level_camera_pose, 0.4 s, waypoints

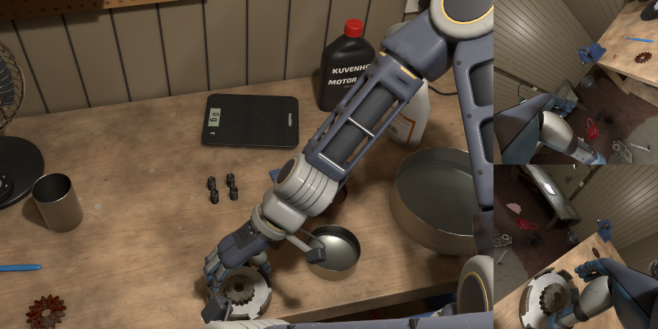R -9 784 439, 0 100 0, -95 0 -32, 78, tips 13 -6 104, 18 85 105, 3 85 105, -11 86 102. L -104 584 133, 0 100 0, 98 0 21, 81, tips 13 10 103, 18 -89 104, 3 -89 105, -11 -90 102. Camera 857, 0 75 66, 100 0 0
R498696360500600500405500468078t500500500i500500500m500500500r500500500 L474646283500600500598500521081t500500500i500500500m500500500r500500500

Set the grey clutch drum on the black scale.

R497701360500600500405500468060t500514501i500490501m500492500r500493500
